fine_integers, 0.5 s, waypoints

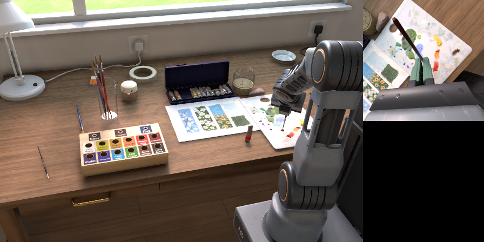R -95 -359 104, -41 -46 -79, -75 66 1, 4. Base. Camera 525 496 794, -23 -76 -61, -96 27 3
-9547,-35857,10401,10401,-22830,3517,421,0,0,0

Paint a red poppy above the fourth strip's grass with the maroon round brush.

-9271,-35592,9503,10241,-22425,3727,6,-3,-1,3
